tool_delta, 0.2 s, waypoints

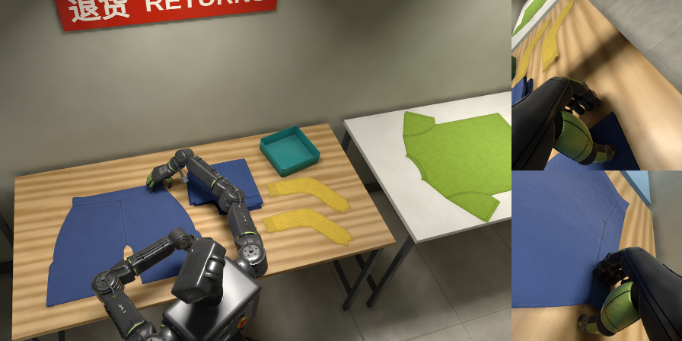R -302 1656 1257, -7 99 9, -96 -5 -28, 61, tips 15 9 124, 22 84 125, 4 85 125, -12 86 122, -28 87 109. L -62 1656 898, 2 100 1, -95 3 -30, 61, tips 15 -9 125, 21 -84 125, 4 -85 125, -12 -85 121, -28 -87 109. Base. Camera 1673, 6 77 64, 100 -8 0

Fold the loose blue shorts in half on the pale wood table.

R500500504501500500499t499501500i500500500m500500500r500500500 L500500503500500500498t502498500i500500500m500501500r500500500l500499500
